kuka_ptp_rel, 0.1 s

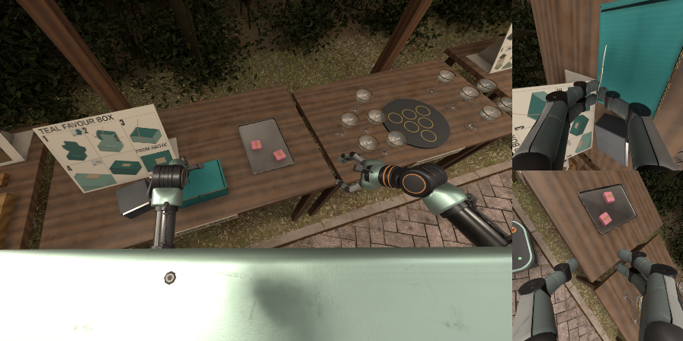R joints -24 55 121 62 -46 26, 433 -290 226, 50 42 -76, 87 -23 45, 57, tips 0 -38 145, 12 37 147, -12 36 147. L joints -12 -3 115 -13 -69 17, 476 267 163, 55 18 -82, -78 -25 -58, 0, tips 0 7 145, 12 -5 146, -12 -6 146. Torso joints 862. Base. Camera 117 0 825, 47 0 -88, -1 -100 0

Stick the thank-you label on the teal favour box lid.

R: PTP_REL {A1 0.08, A2 -0.10, A3 -0.03, A4 -0.03, A5 -0.11, A6 -0.04}
R: GRIP(57.4)
L: PTP_REL {A1 0.04, A2 0.03, A3 -0.05, A4 0.02, A5 0.00, A6 0.02}
SET_base({forward 0.0, left -0.3, turn_left 0.00})
